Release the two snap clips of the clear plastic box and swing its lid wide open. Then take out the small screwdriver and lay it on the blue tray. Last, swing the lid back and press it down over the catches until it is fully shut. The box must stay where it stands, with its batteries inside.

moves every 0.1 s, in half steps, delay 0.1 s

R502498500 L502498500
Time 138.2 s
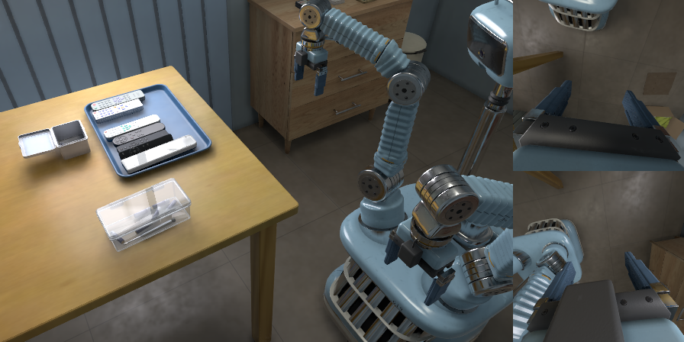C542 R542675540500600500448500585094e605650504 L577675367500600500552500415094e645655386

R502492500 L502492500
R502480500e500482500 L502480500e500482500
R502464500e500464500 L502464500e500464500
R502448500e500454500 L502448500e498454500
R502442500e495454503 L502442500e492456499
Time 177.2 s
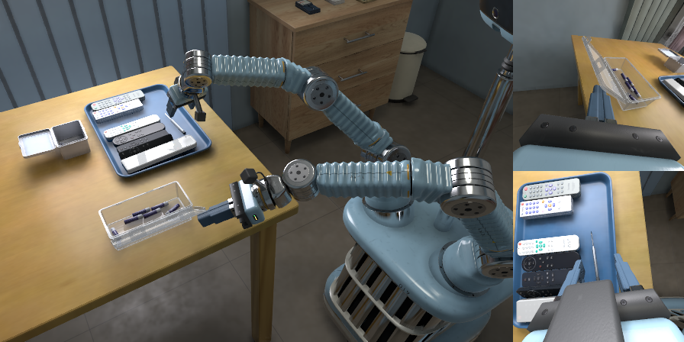C542 R448674513465582545579500561057e544650499 L472671403408534482481500598000e605645399

R519454509 L478454537500508502500
R512476504 L473462544500508502500
L470468548500510502500
R502496500 L470478550500510500500
R502496500 L468486548500510500500
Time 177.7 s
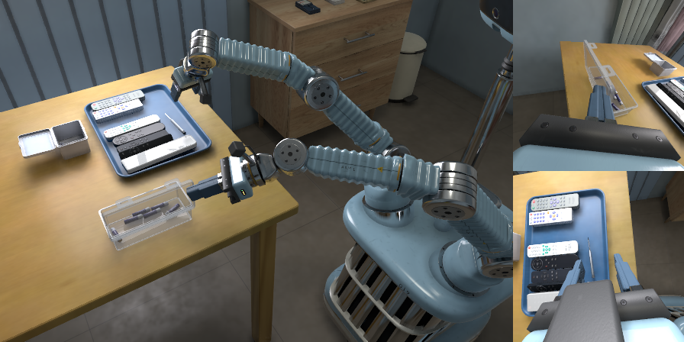C542 R450666515465582546579500561057e543650499 L466662413407534488488500599000e597651402

L470494546500510502500
L473502544500508502500
L473510544500508502500
L471518544502510500500
L473526540502510502500
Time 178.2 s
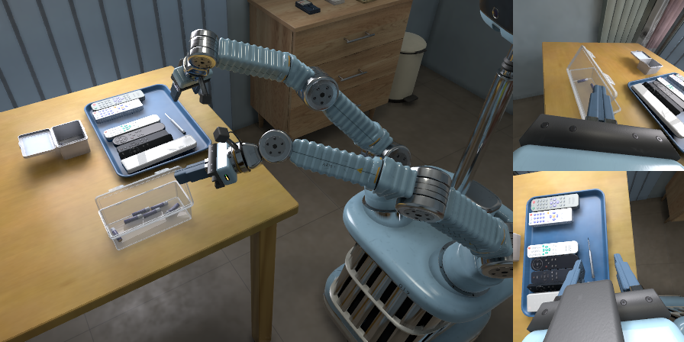C542 R450666515465582546579500561057e543650499 L458663425406534495495500600000e588659408

L476532537500508502500
L481534529500506502500
L486536524
L491532517
L494528513
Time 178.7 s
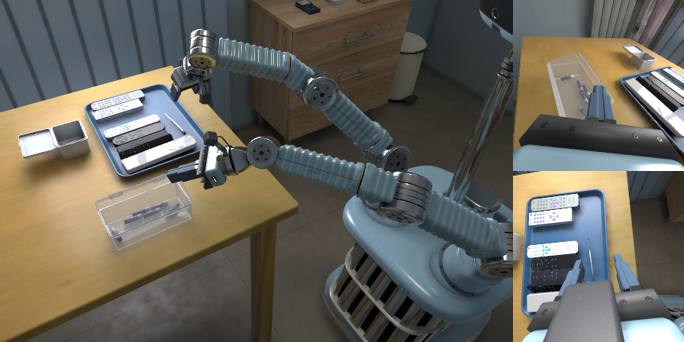C542 R450666515465582546579500561057e543650499 L452672433406534501500500600000e584665412

L497522508500500500500
L502520502
L504520501
L502524500
L500524500
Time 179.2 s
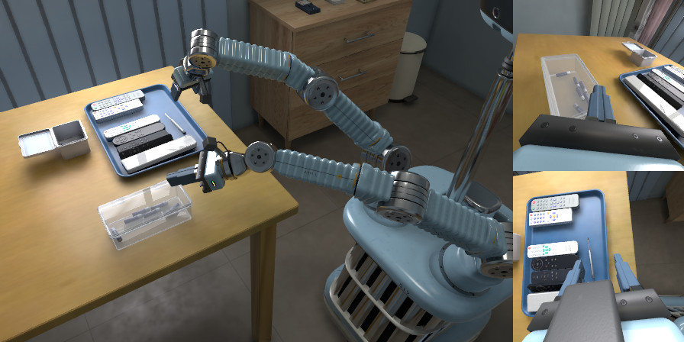C542 R450666515465582546579500561057e543650499 L451675434405532501501500600000e584665413

hold
hold
hold
hold
L504498501
L510478502499500494540
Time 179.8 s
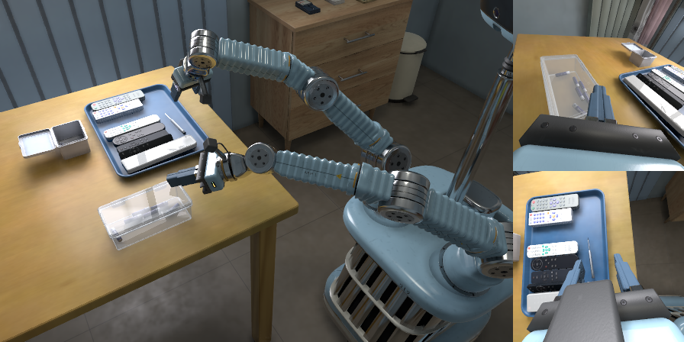C542 R450666515465582546579500561057e543651499 L451676434405531501501500600000e584665413

L526462504501500496540
L545452507500500500540
L563460512500500500540
L572472515500500498540
L575478514500500498540
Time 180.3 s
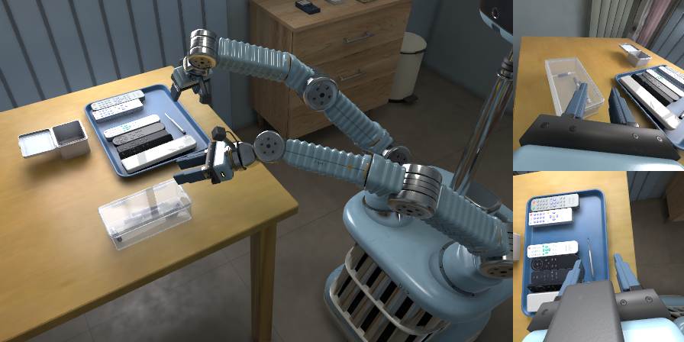C542 R450666515465582546579500561057e543650499 L460668436406533501501500600055e593654411

L569482513500500500532
L551486508
L533490507
L518494503
hold
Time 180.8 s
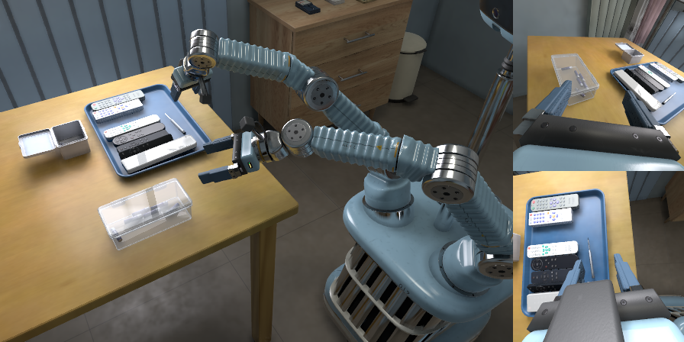C542 R450666515465582546579500561057e543651499 L473665439406533501501500600094e603645410

hold
hold
hold
hold
hold
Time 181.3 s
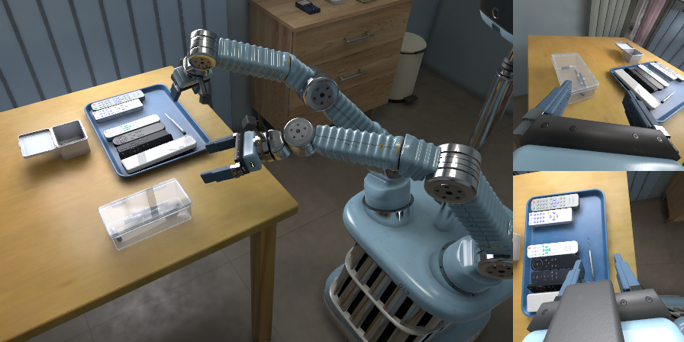C542 R450666515465582546579500561057e543650499 L473665439406534501501500600094e603645410

hold
hold
hold
hold
hold
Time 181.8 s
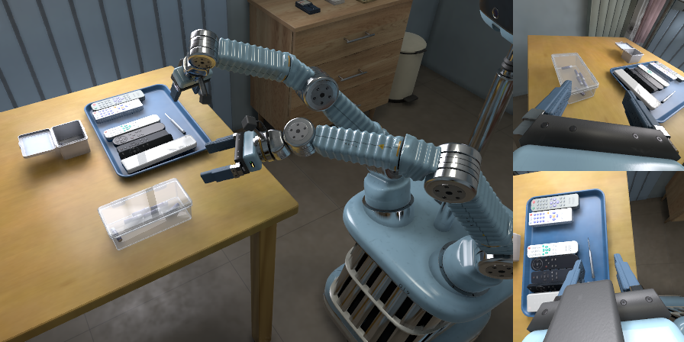C542 R450666515465582546579500561057e543650499 L473665439406534501501500600094e603645410

done
